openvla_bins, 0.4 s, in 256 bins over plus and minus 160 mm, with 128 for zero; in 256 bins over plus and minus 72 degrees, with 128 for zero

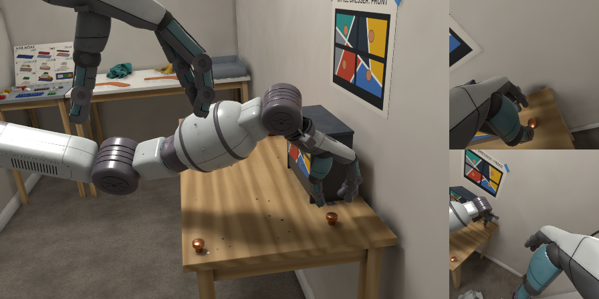R -101 -54 473, 7 92 38, 99 -10 7, 119, tips 21 -14 152, 30 130 154, 6 130 155. L 249 106 909, 7 92 38, -93 20 -30, 45, tips 22 -25 153, 34 -91 155, 9 -90 154. Base. Camera 536, -7 -92 -38

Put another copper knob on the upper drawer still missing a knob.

128 128 128 128 128 128 255 128 128 128 128 128 128 128 128 128 129 141 134 128 128 127 97 128 128 128 128 128 128 128 128 128 128 128 128
